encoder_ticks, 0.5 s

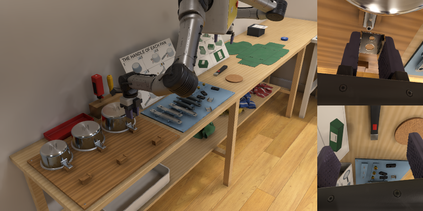R joints -67 18 46 133 57 -84 -105, 29 -464 182, 1 14 -99, -100 6 0, 94. L joints -21 57 -12 115 46 -76 9, 277 418 98, 0 0 -100, -33 -94 0, 28. Torso joints 592. Base. Camera -321 1497 865, 34 -79 -51, -93 -37 -4
1291,2254,2575,3563,2696,1093,857,94,1811,2702,1909,3361,2567,1187,2154,28,592,0,0,2048

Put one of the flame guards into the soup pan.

1291,2254,2576,3563,2696,1093,857,94,1816,2691,1898,3343,2556,1197,2145,0,592,0,0,2048
